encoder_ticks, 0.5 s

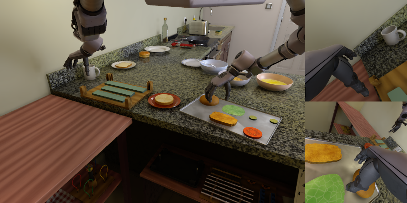R joints -33 44 79 -81 51 71, 213 -384 58, 0 1 -100, 40 91 1, 75, tips 15 2 124, 25 92 125, 5 92 125, -15 92 121, -37 91 108. L joints 50 -8 29 133 44 -125, 734 151 163, 18 14 -97, -87 -45 -22, 96, tips 15 12 123, 26 -105 124, 5 -106 125, -16 -106 122, -40 -102 103. Torso joints 743. Base. Camera -383 378 530, 75 -47 -47, -53 -85 -1
1674,2547,2948,1130,2633,2858,75,15,2,124,25,92,125,5,92,125,-15,92,121,-37,91,108,2614,1958,2381,3567,2547,626,96,15,12,123,26,-105,124,5,-106,125,-16,-106,122,-40,-102,103,743,0,0,2048

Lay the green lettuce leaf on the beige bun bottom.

1597,2581,2867,1278,2633,2674,75,15,2,124,25,92,126,5,92,125,-15,92,121,-37,91,108,2614,1958,2381,3566,2547,627,96,15,12,123,26,-105,124,5,-106,125,-16,-106,122,-40,-102,103,743,0,0,2048
